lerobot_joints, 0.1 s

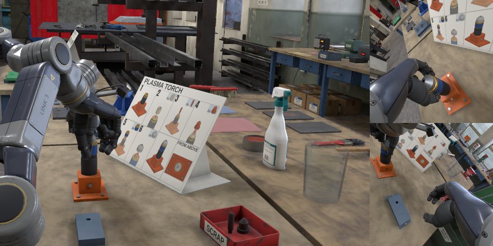R joints 60 66 -56 120 60 -96 27, 453 -221 218, 5 2 -100, 97 23 5, 31, tips 15 24 124, 23 69 125, 6 70 126, -10 40 66, -21 39 60. L joints 1 96 -102 64 70 -103 125, 569 59 132, 1 0 -100, -43 -90 0, 43, tips 15 -17 124, 24 -76 126, 6 -75 126, -10 -41 66, -21 -39 59. Torso joints 615. Base. Camera 26 -1096 527, 58 78 -25, 81 -59 4
{"right_j1.pos": 59.6, "right_j2.pos": 66.0, "right_j3.pos": -55.7, "right_j4.pos": 119.9, "right_j5.pos": 60.0, "right_j6.pos": -95.8, "right_j7.pos": 27.4, "right_grip.pos": 32, "right_thumb_x.pos": 14.7, "right_thumb_y.pos": 23.9, "right_thumb_z.pos": 124.5, "right_index_x.pos": 23.3, "right_index_y.pos": 69.5, "right_index_z.pos": 125.3, "right_middle_x.pos": 5.8, "right_middle_y.pos": 69.9, "right_middle_z.pos": 125.5, "right_ring_x.pos": -10.0, "right_ring_y.pos": 40.3, "right_ring_z.pos": 65.8, "right_little_x.pos": -21.1, "right_little_y.pos": 39.0, "right_little_z.pos": 59.8, "left_j1.pos": 1.1, "left_j2.pos": 95.7, "left_j3.pos": -102.5, "left_j4.pos": 64.0, "left_j5.pos": 70.3, "left_j6.pos": -102.8, "left_j7.pos": 125.1, "left_grip.pos": 45, "left_thumb_x.pos": 14.8, "left_thumb_y.pos": -16.8, "left_thumb_z.pos": 124.5, "left_index_x.pos": 23.5, "left_index_y.pos": -75.8, "left_index_z.pos": 125.6, "left_middle_x.pos": 6.3, "left_middle_y.pos": -74.5, "left_middle_z.pos": 125.6, "left_ring_x.pos": -9.8, "left_ring_y.pos": -40.6, "left_ring_z.pos": 65.8, "left_little_x.pos": -21.0, "left_little_y.pos": -38.6, "left_little_z.pos": 59.1, "t1.pos": 615.0, "forward.pos": 0.0, "left.pos": 0.0, "turn_left.pos": 0.0}

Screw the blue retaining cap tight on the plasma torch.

{"right_j1.pos": 59.5, "right_j2.pos": 66.0, "right_j3.pos": -55.6, "right_j4.pos": 120.0, "right_j5.pos": 60.1, "right_j6.pos": -95.8, "right_j7.pos": 27.5, "right_grip.pos": 32, "right_thumb_x.pos": 14.8, "right_thumb_y.pos": 23.4, "right_thumb_z.pos": 124.5, "right_index_x.pos": 23.3, "right_index_y.pos": 69.5, "right_index_z.pos": 125.3, "right_middle_x.pos": 5.8, "right_middle_y.pos": 70.2, "right_middle_z.pos": 125.5, "right_ring_x.pos": -10.0, "right_ring_y.pos": 40.3, "right_ring_z.pos": 65.9, "right_little_x.pos": -21.5, "right_little_y.pos": 39.0, "right_little_z.pos": 59.2, "left_j1.pos": -2.3, "left_j2.pos": 94.4, "left_j3.pos": -101.8, "left_j4.pos": 56.9, "left_j5.pos": 72.7, "left_j6.pos": -107.6, "left_j7.pos": 130.6, "left_grip.pos": 40, "left_thumb_x.pos": 14.8, "left_thumb_y.pos": -15.8, "left_thumb_z.pos": 124.5, "left_index_x.pos": 23.6, "left_index_y.pos": -70.7, "left_index_z.pos": 125.6, "left_middle_x.pos": 6.3, "left_middle_y.pos": -68.5, "left_middle_z.pos": 125.6, "left_ring_x.pos": -9.8, "left_ring_y.pos": -40.6, "left_ring_z.pos": 65.3, "left_little_x.pos": -20.7, "left_little_y.pos": -38.6, "left_little_z.pos": 59.2, "t1.pos": 615.1, "forward.pos": -0.1, "left.pos": 0.1, "turn_left.pos": 0.0}
